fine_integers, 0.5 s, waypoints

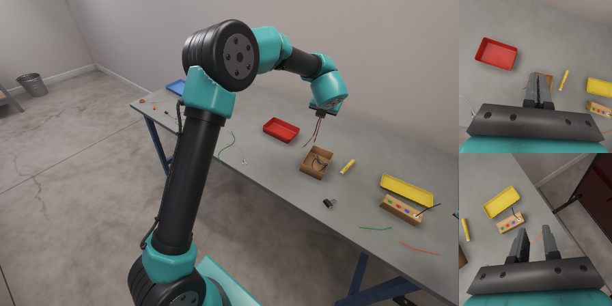R 593 -307 1025, 64 -30 -71, -41 -91 1, 26. L 757 168 1086, 70 8 -71, 11 -99 -1, 2. Camera 33 50 1503, 55 44 -72, 62 -78 0
59350,-30688,102509,26966,-5794,11073,2566,75697,16815,108578,-28571,-1603,-11715,158

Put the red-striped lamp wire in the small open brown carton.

59352,-30681,102509,26970,-5794,11078,2566,75080,11712,108268,-28992,-125,-11821,548
